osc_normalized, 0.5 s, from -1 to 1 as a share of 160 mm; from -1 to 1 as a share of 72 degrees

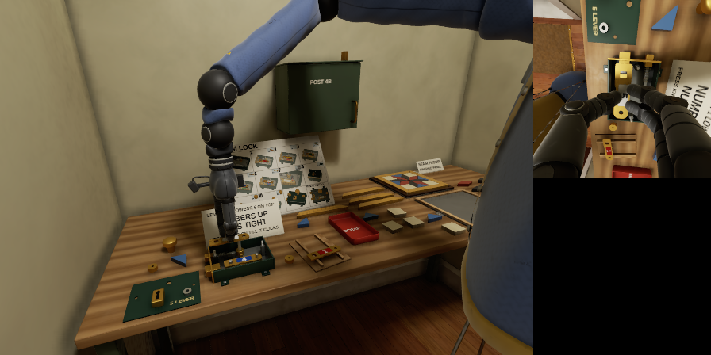R 662 62 118, -5 3 -100, 86 -51 -6, 6, tips 0 -12 176, 15 16 177, -15 16 177. Base. Camera 160 427 484, 66 -68 -34, -73 -68 -5

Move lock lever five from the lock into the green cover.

[0.413, 0.662, -0.019, 0.000, 0.000, 0.000, 1.00, 0.000, 0.000, 0.000, 0.000, 0.000, 0.000, 0.000, 0.000, 0.000, 0.000, 0.000, -0.001]
